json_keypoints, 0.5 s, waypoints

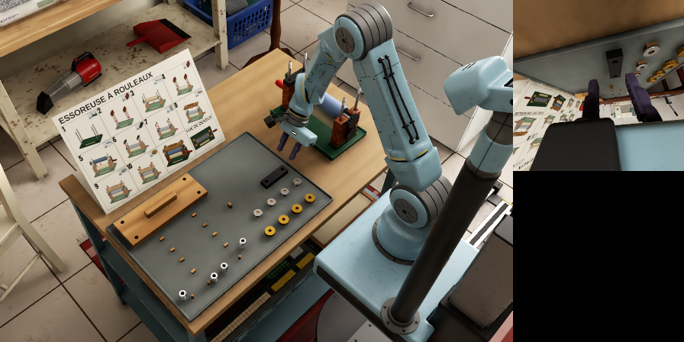R 472 34 72, 1 50 -87, -100 1 0, 36. Base. Camera -168 756 1168, 45 -43 -78, -69 -72 0
{"arm": {"points": [471.5, -26.0, 175.7, 500.0, 33.4, 71.6, 444.4, 33.7, 71.4]}, "base": [0.0, 0.0, 0.000]}

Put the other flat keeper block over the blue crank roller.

{"arm": {"points": [459.1, -3.0, 159.0, 487.5, 56.5, 55.0, 431.9, 56.7, 54.8]}}
